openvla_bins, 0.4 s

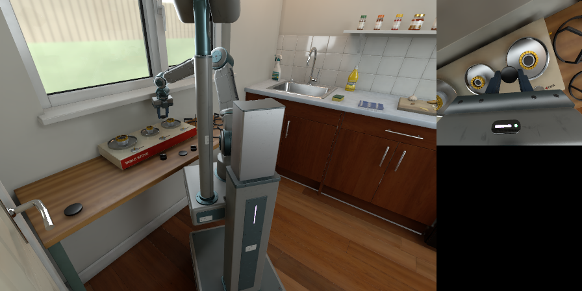R -333 -180 1267, -14 75 65, 85 -24 46, 36. Base. Camera 605, 0 -88 -48

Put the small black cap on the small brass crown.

85 147 82 128 125 126 64 128 128 128
